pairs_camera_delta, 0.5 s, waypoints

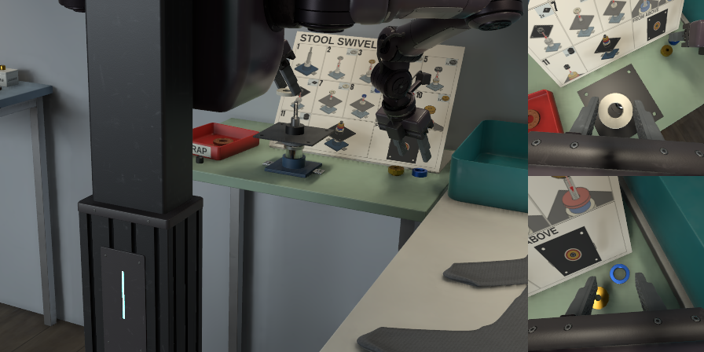R 330 -52 1770, 34 70 63, 71 24 -66, 52. L 53 -196 1762, 42 73 53, 52 29 -80, 47. Base. Camera 560, 3 -95 -32

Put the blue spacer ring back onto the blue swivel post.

R: position x=+20 y=+1 z=+11 rotation rx=+0.1 ry=+3.9 rz=+0.9 | L: position x=+21 y=+5 z=-3 rotation rx=-0.1 ry=+0.9 rz=+0.4 grip=-8 | base forward=+0 left=+0 turn_left=+0.0
